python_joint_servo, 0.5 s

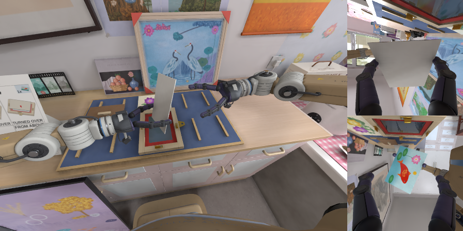R joints 106 61 -120 102 6 48 -9, 419 -151 181, 2 98 -18, -100 2 0, 126, tips 0 -79 143, 0 79 144. L joints 78 45 -96 122 3 -6 -3, 406 -10 148, 31 -94 -13, 91 34 -26, 122, tips 0 70 147, 0 -69 147. Torso joints 377. Base. Head -10 47. Camera 114 -15 445, 67 -12 -73, -17 -99 0
right.servo_j([1.848, 1.063, -2.093, 1.787, 0.112, 0.834, -0.161])
right.gripper.move(0.126)
right.move_thumb(0.000, -0.079, 0.143)
right.move_index(0.000, 0.079, 0.144)
left.servo_j([1.368, 0.786, -1.679, 2.126, 0.053, -0.111, -0.046])
left.gripper.move(0.122)
left.move_thumb(0.000, 0.070, 0.147)
left.move_index(0.000, -0.069, 0.147)
torso.move(0.377)
base.move(0.000, 0.000, 0.000)
head.move(-0.170, 0.820)

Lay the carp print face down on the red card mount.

right.servo_j([2.175, 0.971, -2.180, 1.796, -0.341, 0.789, -0.233])
right.move_thumb(0.000, -0.078, 0.144)
right.move_index(0.000, 0.079, 0.143)
left.servo_j([1.643, 0.683, -1.715, 2.280, -0.315, -0.506, 0.520])
left.gripper.move(0.107)
left.move_thumb(0.000, 0.054, 0.150)
left.move_index(0.000, -0.045, 0.151)
torso.move(0.376)
base.move(0.000, 0.000, -0.001)
